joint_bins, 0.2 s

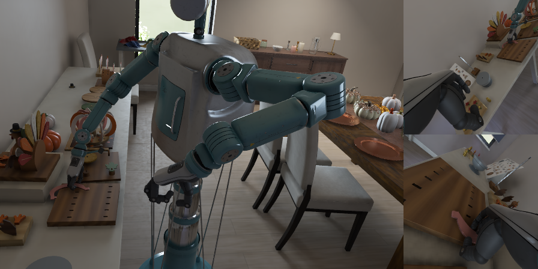R joints 37 36 -83 54 115 -17 -72, 416 -253 20, 1 -4 -100, 62 78 -2, 11, tips 17 28 106, 18 65 107, 6 44 72. L joints 52 110 -67 116 120 -41 -41, 318 453 411, 0 0 -100, -82 57 0, 20, tips 17 -22 106, 17 -71 108, 6 -44 74. Torso joints 513. Base. Camera 601 1005 907, -49 -76 -43, -86 49 11

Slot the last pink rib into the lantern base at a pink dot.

132 131 122 134 125 131 137 22 128 128 128 128 126 128 128 128 126 128 128 128 128 128 128 128 53 128 128 128 128 128 128 128 128 128 128 128 128 128
